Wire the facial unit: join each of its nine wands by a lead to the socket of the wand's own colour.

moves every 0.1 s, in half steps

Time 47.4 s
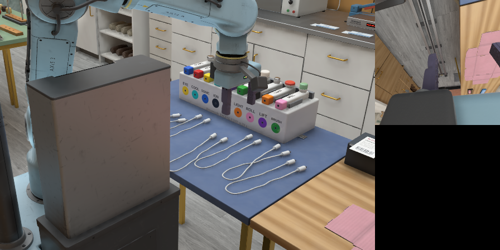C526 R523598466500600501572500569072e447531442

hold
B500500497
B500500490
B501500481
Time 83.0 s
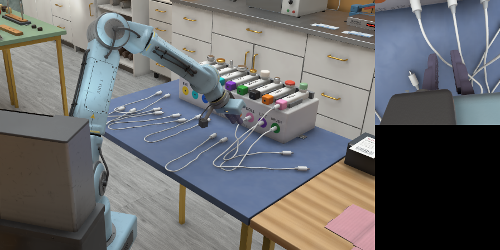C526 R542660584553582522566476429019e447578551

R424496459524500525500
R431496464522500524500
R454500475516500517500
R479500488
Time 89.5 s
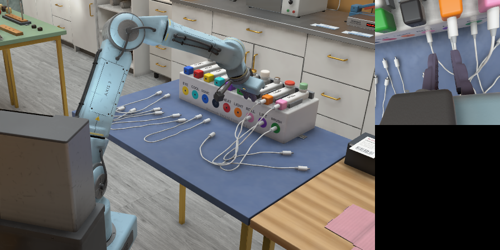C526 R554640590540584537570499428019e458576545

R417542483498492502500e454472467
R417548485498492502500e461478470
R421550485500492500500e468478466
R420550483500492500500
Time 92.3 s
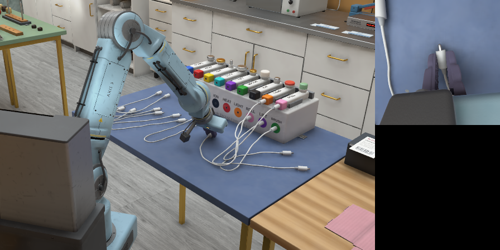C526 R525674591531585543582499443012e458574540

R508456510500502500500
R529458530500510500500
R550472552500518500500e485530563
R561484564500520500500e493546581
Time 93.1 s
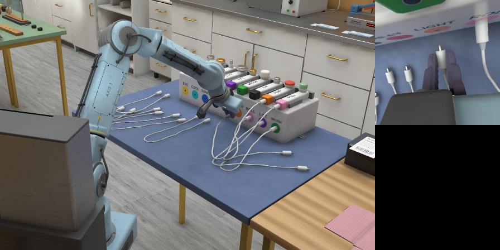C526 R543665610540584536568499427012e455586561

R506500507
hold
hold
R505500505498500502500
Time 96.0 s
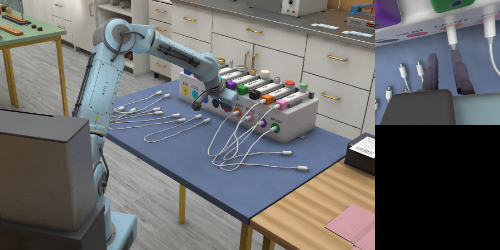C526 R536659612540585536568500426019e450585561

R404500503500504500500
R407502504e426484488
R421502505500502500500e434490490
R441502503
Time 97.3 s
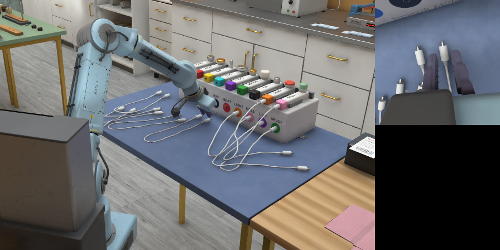C526 R522670619540585535566500425019e439587565

R502538502
R500520500
R500508500
hold
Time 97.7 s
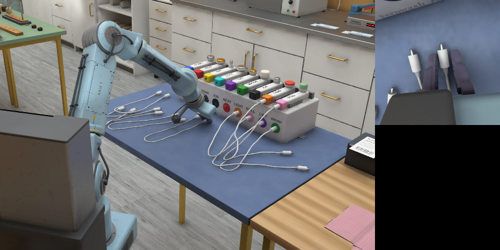C526 R522675619540584535566500425019e442588566

hold
R500498500500500500481
hold
R500500500
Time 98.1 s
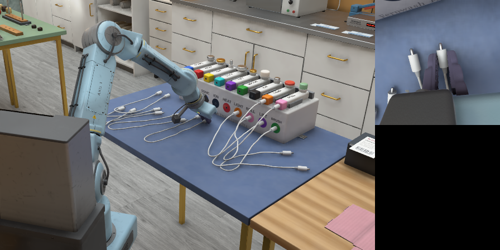C526 R522675619540584535566500425013e442588566

hold
hold
hold
R500496500
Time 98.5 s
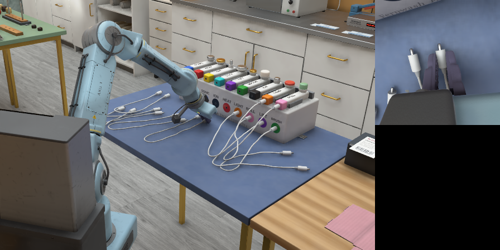C526 R522675619540584535566500425012e442588566

R503474497
R513448493
R536434478
R560436464500498500500e525482476
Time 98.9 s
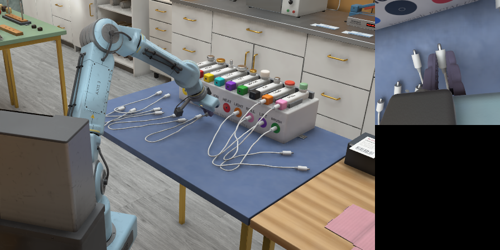C526 R525665617540584535566500425012e441585563

R576438455
R578442454500498500500
R578442454
R576444455500498500500
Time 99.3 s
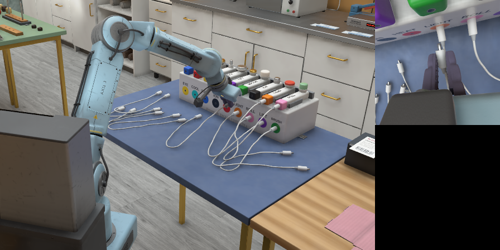C526 R542652607540585536567500426012e451582557

R563452462
R549464471
R526482486
hold
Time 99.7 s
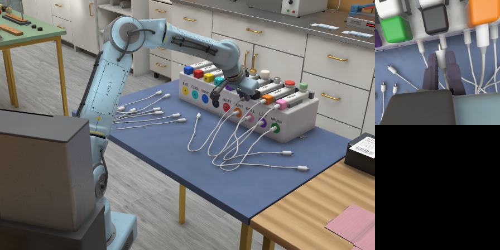C526 R553644600539585536568500426012e458582554

R500500500
hold
hold
R506500507500498498500
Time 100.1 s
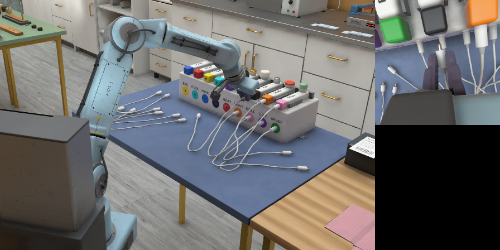C526 R553644600540584536568499427012e458582554

R511500512
R514500515502500500500
R516500515
R516500517
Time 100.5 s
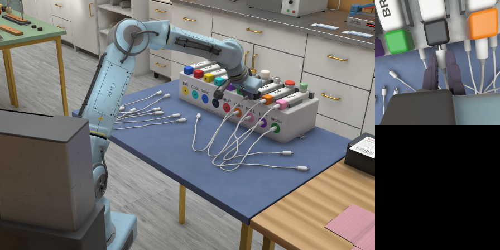C526 R556644603540584536568500427012e461584555

R516500517
R514500515
hold
R501500506
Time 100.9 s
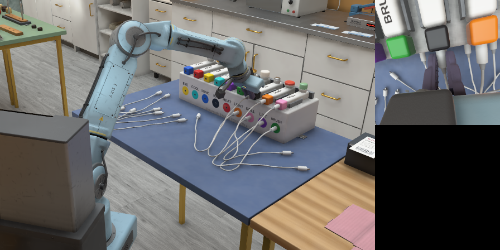C526 R557644604539585536568500427012e462585557

R498500502
R496500501
hold
hold
hold
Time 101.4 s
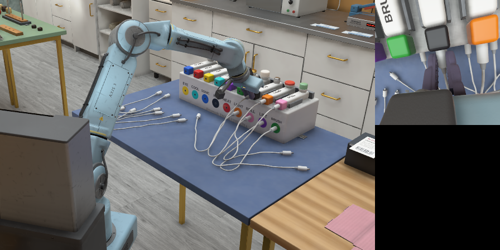C526 R557644604540584537568499427012e461584556

R498500500500500500510
R498500500500500500507
hold
hold
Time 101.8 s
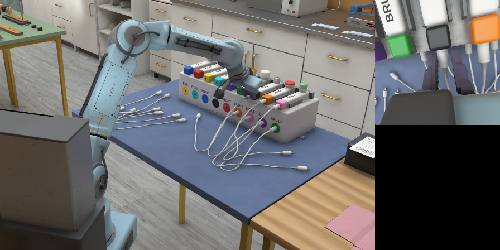C526 R556644604540584536568499427019e461584556

R493488497
R478470493500498500500
R455468500500492500500e464476483
R432486517500480500500
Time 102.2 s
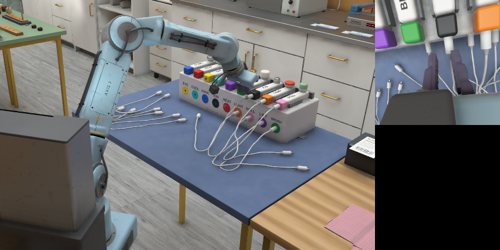C526 R549639604539584538571499430019e457581554

R422512529498470500500
R422530529500466500500
R421544530500464500500
R421548530500464500500
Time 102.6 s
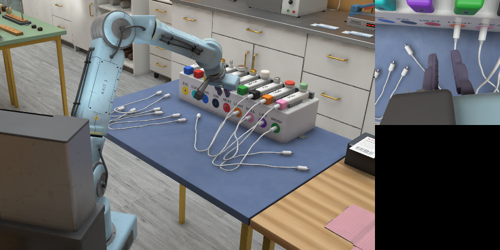C526 R532647611528584547587499450019e452576548

R421548532500464500500
R419550532498464500500
R424546529498466500500e494500501
R436540524500472502500e497502505
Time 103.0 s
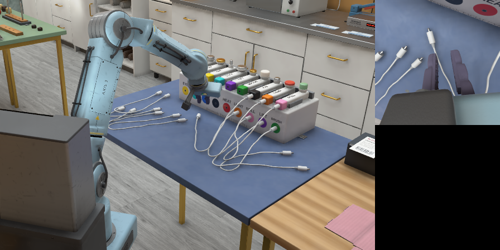C526 R517656617516585551596498472019e451575547

R457528518500480502500
R479512509
R496502501
hold
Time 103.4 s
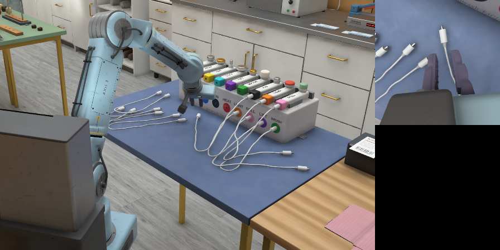C526 R511660619511585552598499480019e451576548

hold
hold
R506516525
R511536549
R510554545500502500500
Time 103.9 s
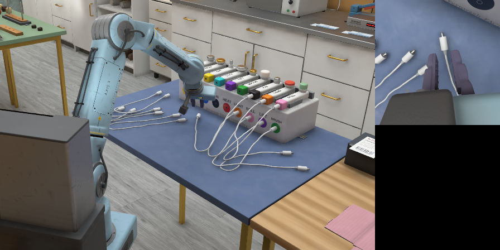C526 R513663624511585552598499480019e453579553

R505556523
R504550509
R500540502
R500520498
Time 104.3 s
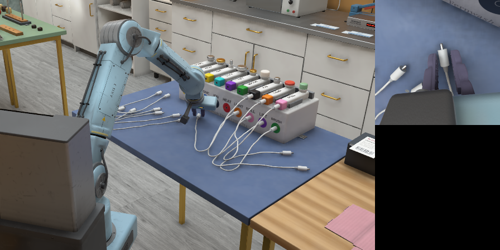C526 R514674628512585552598499480019e457584558

hold
R500500500
hold
R498500500500500500481
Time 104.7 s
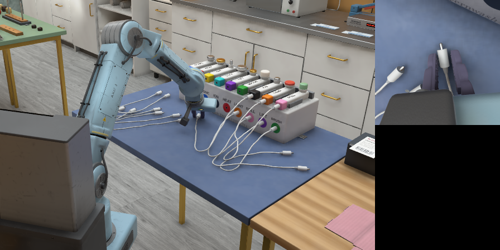C526 R514675627512585552598499479019e457584558

hold
R500500500
hold
hold
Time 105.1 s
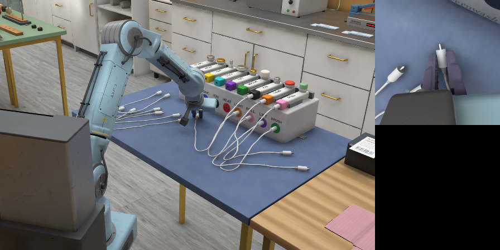C526 R514675627512585552598499479012e457584558

hold
R500496500
R504474501
R509454502500502500500
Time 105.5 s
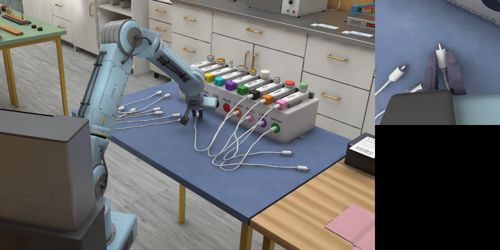C526 R514673628512585552598499479012e456584557

R513460503500514500500
R515478505500528500500
R515492505500534500500
R517492504500536500500e461516529
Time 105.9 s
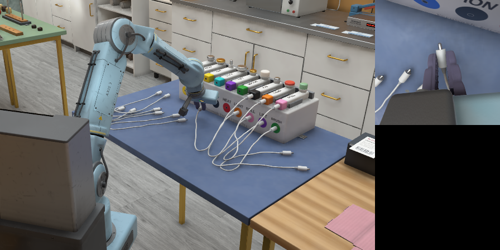C526 R517667628520584549593499463012e451583559

R520494506500536500500
R522496507500536498500
R524494505500536500500
R520494506500534500500
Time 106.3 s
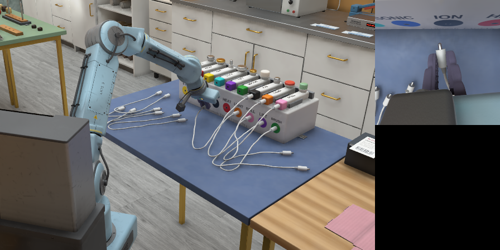C526 R522665630533584542579500439012e443588566

R517496504500528500500
R513498505500522500500
R509498502500512500500
hold
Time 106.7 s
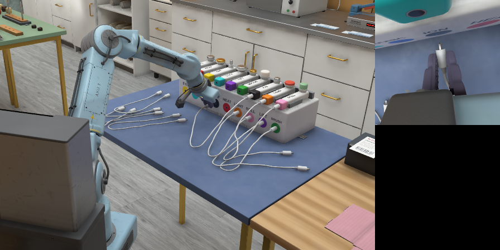C526 R525664631540584537568500427012e439593571

hold
hold
R505500505
R512500510502500498500
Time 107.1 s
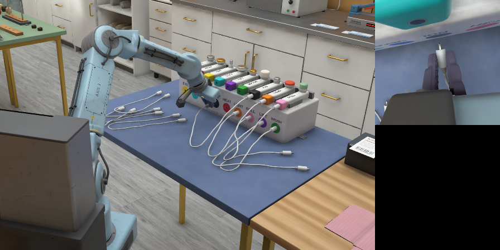C526 R525664631540584537568500427012e440593571

R515502513
R516500515
R516502517
R516500515
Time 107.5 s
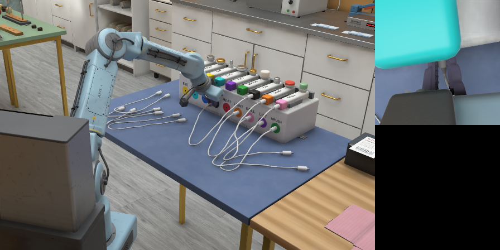C526 R528664634540584537568499427012e442596573

R513500513500500500500
hold
R503500505
R498500500
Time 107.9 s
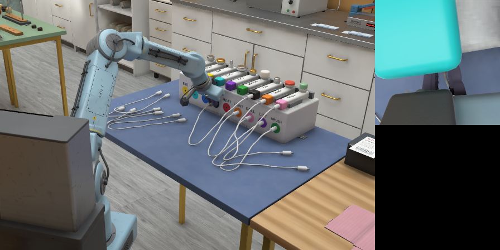C526 R529664634540584536568499427012e442596574

R498500498
hold
hold
R498500498500500500510
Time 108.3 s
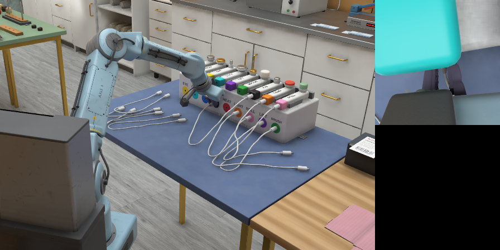C526 R529664634540584537568499427012e442596573

R498500498500500500507
hold
hold
R493490495
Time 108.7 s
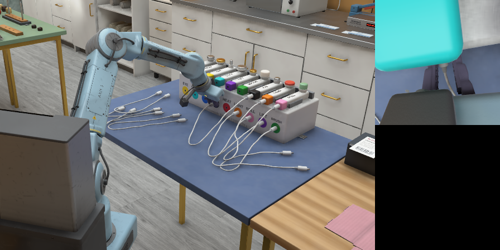C526 R528664634540584537568499427019e442596573

R477470489
R459466480500508500500
R443480474500520500500
R430496468500530502500e405502498
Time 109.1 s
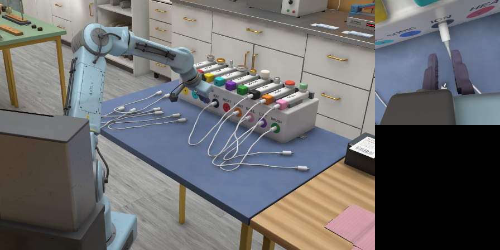C526 R518659629544584533561500421019e433592570

R420500464498534502500
R416502463498536500500
R414504462500538500500
R420504464500534500500
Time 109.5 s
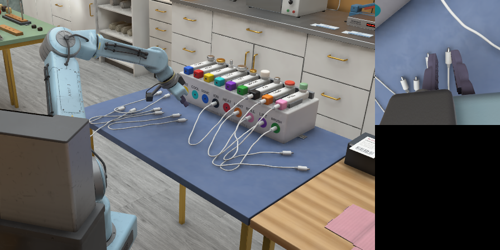C526 R500659621550584521538501407019e409595569

R432502468498530500500
R452502478498522500500
R479502490
hold
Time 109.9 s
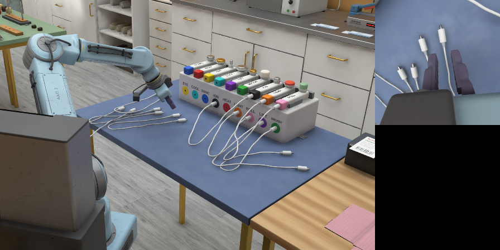C526 R491659617552584514526501403019e396600568

R500500500
hold
hold
R526518507e519514520
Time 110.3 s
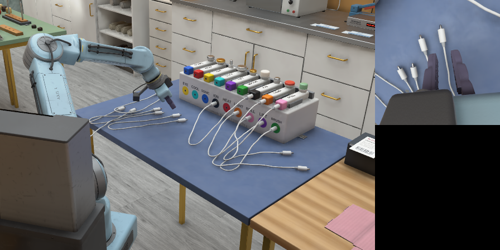C526 R492659617552584514526501403019e396600568

R548538512
R544552513500502500500
R522554505
R509552502
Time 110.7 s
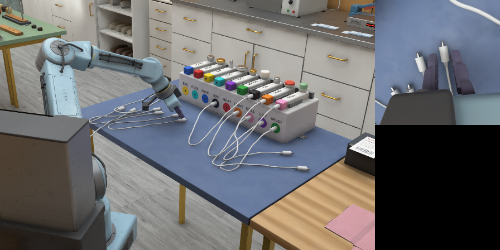C526 R500671619552584514525500403019e403605575

R504540499
R500520500
hold
hold
R500500500500500500481
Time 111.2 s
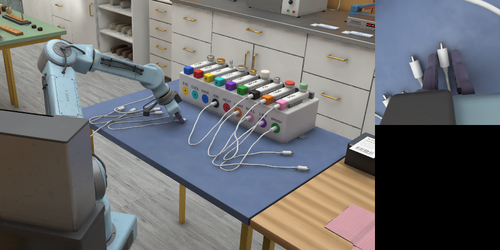C526 R500675619552584514525500403019e404607576

hold
hold
hold
hold
